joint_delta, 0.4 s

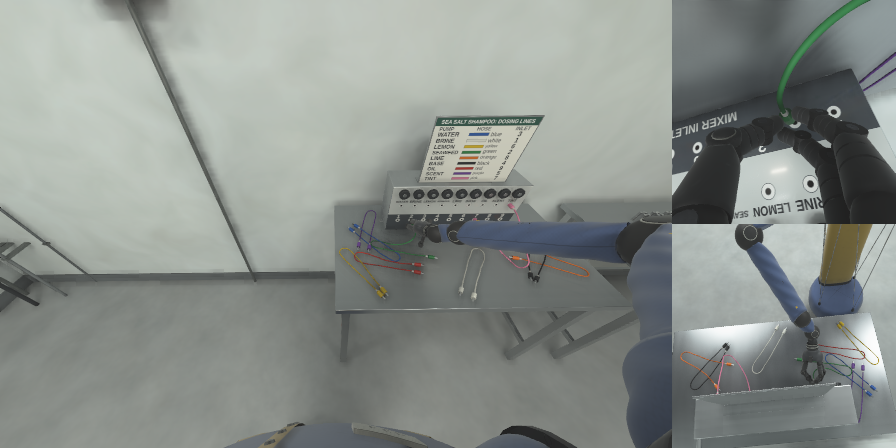R joints 73 52 -112 87 -4 -35 36, 978 -434 940, 80 -4 -60, 25 93 26, 0, tips 0 -12 176, 15 19 178, -15 2 175. Torso joints 927. Base. Camera 141 -10 1748, 73 -1 -68, -1 -100 -1

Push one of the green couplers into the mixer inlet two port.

R500493505490490504505500t500507497i500484494
